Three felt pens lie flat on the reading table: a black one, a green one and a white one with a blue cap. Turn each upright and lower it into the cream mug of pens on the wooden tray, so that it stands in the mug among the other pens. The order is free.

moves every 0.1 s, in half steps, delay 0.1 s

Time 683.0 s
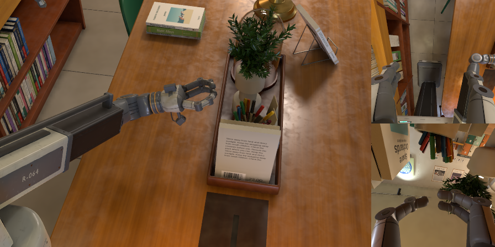C549 R525718466596473497510524597015t500483629i512515630m488516631e456724448 L401665489499600500599501484126t500575645i512426647m488426647e389613469

R473474501
R487486501
R496494500
R498496499
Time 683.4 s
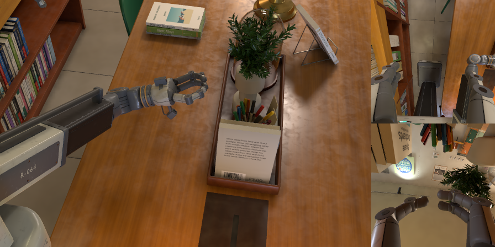C549 R522715467596472496510524597015t500483629i512515630m488516631e453721448 L401665489499600500599501484126t500575645i512426647m488426647e389613469

hold
hold
hold
hold
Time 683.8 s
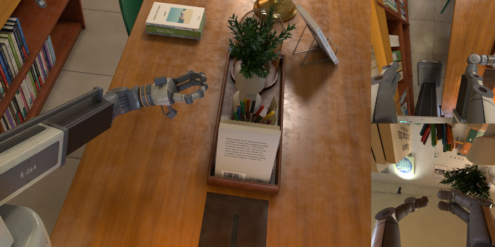C549 R522715467596472496510524597015t500483629i512515630m488516631e453721448 L401665489499600500599501484126t500575645i512426647m488426647e389613469

hold
hold
hold
hold
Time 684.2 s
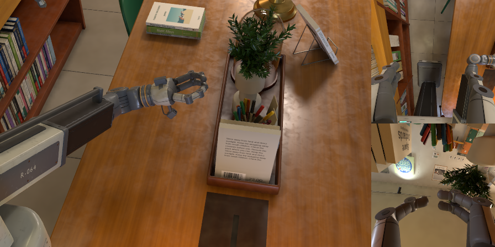C549 R522715467596472496510524597015t500483629i512515630m488516631e453721448 L401665489499600500599501484126t500575645i512426647m488426647e389613469

done
